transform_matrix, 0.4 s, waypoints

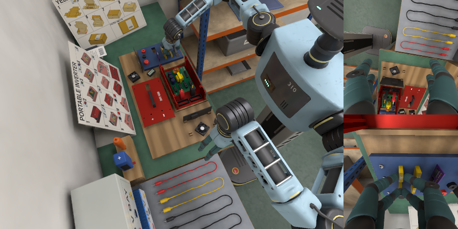R 354 -528 56, 1 -37 -93, 100 4 0, 8, tips 19 -11 131, 19 13 131, -19 7 131, -19 -6 131. L 378 94 232, 0 0 -100, 98 18 0, 112, tips 19 66 131, 19 -66 131, -19 -66 131, -19 66 131. Base. Camera 563 249 896, -9 -43 -90, -94 33 -6
right matrix: -0.034 0.999 0.010 0.354 0.928 0.036 -0.372 -0.528 -0.372 -0.004 -0.928 0.056; gripper: 0.008; thumb: 0.019 -0.011 0.131; index: 0.019 0.013 0.131; middle: -0.019 0.007 0.131; ring: -0.019 -0.006 0.131
left matrix: -0.182 0.983 -0.002 0.378 0.983 0.182 0.001 0.094 0.002 -0.002 -1.000 0.232; gripper: 0.112; thumb: 0.019 0.066 0.131; index: 0.019 -0.066 0.131; middle: -0.019 -0.066 0.131; ring: -0.019 0.066 0.131
base: 0.000 0.000 0.000

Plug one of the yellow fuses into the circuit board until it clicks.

right matrix: -0.034 0.999 0.010 0.354 0.928 0.036 -0.372 -0.528 -0.372 -0.003 -0.928 0.071; gripper: 0.000; thumb: 0.019 0.005 0.124; index: 0.019 -0.010 0.120; middle: -0.019 -0.014 0.119; ring: -0.019 0.015 0.118
left matrix: -0.182 0.983 -0.002 0.378 0.983 0.182 0.001 0.094 0.001 -0.002 -1.000 0.232
